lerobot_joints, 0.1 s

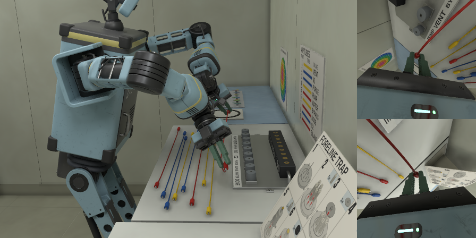R joints 116 49 -128 124 48 -95 9, 444 -362 114, 39 -59 -70, 83 -11 55, 12. L joints 117 17 -121 114 67 -98 20, 455 166 140, 45 54 -71, -83 -4 -55, 12. Torso joints 492. Base. Camera 461 -1527 570, -12 96 -26, 99 11 -5
{"right_j1.pos": 116.3, "right_j2.pos": 49.3, "right_j3.pos": -127.7, "right_j4.pos": 123.6, "right_j5.pos": 48.2, "right_j6.pos": -94.5, "right_j7.pos": 8.6, "right_grip.pos": 11, "left_j1.pos": 117.4, "left_j2.pos": 16.6, "left_j3.pos": -120.6, "left_j4.pos": 113.9, "left_j5.pos": 67.1, "left_j6.pos": -98.3, "left_j7.pos": 20.4, "left_grip.pos": 11, "t1.pos": 492.4, "forward.pos": 0.0, "left.pos": 0.0, "turn_left.pos": 0.0}

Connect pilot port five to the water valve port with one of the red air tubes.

{"right_j1.pos": 115.8, "right_j2.pos": 52.9, "right_j3.pos": -125.9, "right_j4.pos": 128.7, "right_j5.pos": 39.6, "right_j6.pos": -92.7, "right_j7.pos": 17.8, "right_grip.pos": 0, "left_j1.pos": 118.7, "left_j2.pos": 18.2, "left_j3.pos": -119.2, "left_j4.pos": 118.7, "left_j5.pos": 58.7, "left_j6.pos": -96.4, "left_j7.pos": 28.7, "left_grip.pos": 0, "t1.pos": 492.7, "forward.pos": -0.1, "left.pos": -0.1, "turn_left.pos": 0.0}
